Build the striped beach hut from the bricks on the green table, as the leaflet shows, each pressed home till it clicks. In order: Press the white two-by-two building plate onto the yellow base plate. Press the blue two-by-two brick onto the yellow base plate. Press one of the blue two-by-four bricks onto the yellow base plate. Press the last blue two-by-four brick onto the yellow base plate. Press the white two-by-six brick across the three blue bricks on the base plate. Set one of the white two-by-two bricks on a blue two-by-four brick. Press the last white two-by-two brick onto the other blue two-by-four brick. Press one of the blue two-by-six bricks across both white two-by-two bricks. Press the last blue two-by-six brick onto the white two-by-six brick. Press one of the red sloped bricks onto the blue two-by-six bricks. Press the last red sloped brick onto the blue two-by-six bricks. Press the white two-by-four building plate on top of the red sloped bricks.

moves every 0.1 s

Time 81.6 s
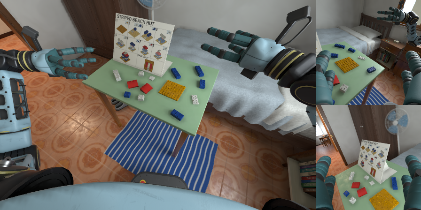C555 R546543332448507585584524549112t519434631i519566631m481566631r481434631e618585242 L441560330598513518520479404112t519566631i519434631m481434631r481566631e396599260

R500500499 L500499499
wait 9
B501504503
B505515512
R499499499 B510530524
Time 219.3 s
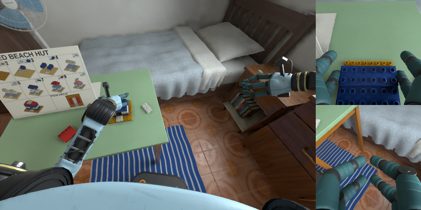C555 R592592335447567552569500572004t519490631i519510631m481511631r481489631e614592240 L447618337486565575598501518102t519560631i519441631m481445632r481556632e414616240

Lm500497501r500502501
Lm500495499r500504499
Lr500504498
Lm500497499r500504498
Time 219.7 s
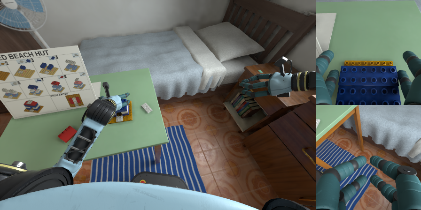C555 R592592334447567552569500572004t519490631i519510631m481511631r481489631e614592240 L447618337486565575598501518107t519561631i519438631m481440632r481559632e414616240

hold
hold
L500493499
L500486499
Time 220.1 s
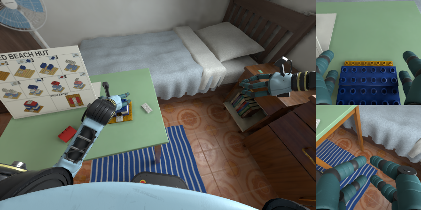C555 R592592334447567552569500572004t519490631i519510631m481511631r481489631e614592240 L447617337486565575598501518107t519561631i519438631m481439631r481561631e414616240

L499481499
L499481500
L499487499
hold
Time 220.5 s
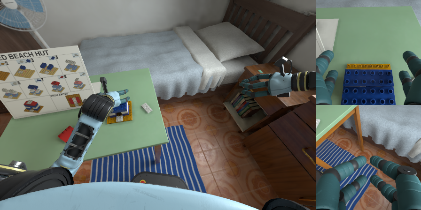C555 R592592334447567552569500572004t519490631i519510631m481511631r481489631e614592240 L447611337486565575598501518107t519561631i519438631m481439631r481561631e416616244

hold
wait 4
L499501500
hold
hold
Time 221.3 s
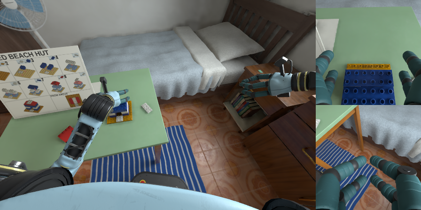C555 R592592334447567552569500572004t519490631i519510631m481511631r481489631e614592240 L447612337486565575598501518107t519561631i519438631m481439631r481561631e416616244

hold
L500499499498500499500t500494500i500507500m500505500r500493500
L501499499496500499500t500488500i500513500m500511500r500487500
L501499498495500498500t500488500i500512500m500511500r500487500
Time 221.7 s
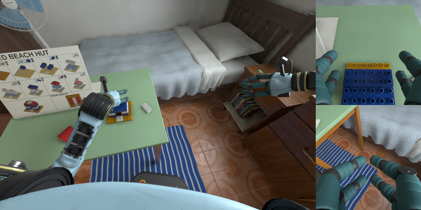C555 R592592334447567552569500572004t519490631i519510631m481511631r481489631e614592240 L447612337486566574598501518095t519555631i519444631m481443632r481556631e416617245

L501499498494500498500t500488500i500512500m500511500r500488500e503500511
Lt500488500i500512500m500511499r500488500
Lt500488500i500512500m500511500r500488500
Lt500488500i500512500m500511500r500488500
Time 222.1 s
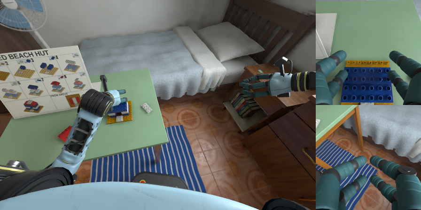C555 R592592334447567552569500572004t519490631i519510631m481511631r481489631e614592240 L447612337487570570598500518063t519538631i519460631m481458631r481540631e417617248

Lt500490500i500512500m500512500r500489500
Lt500495500i500505500m500510500r500495500
Lt500497500i500505500m500505500r500495500
Lt500498500
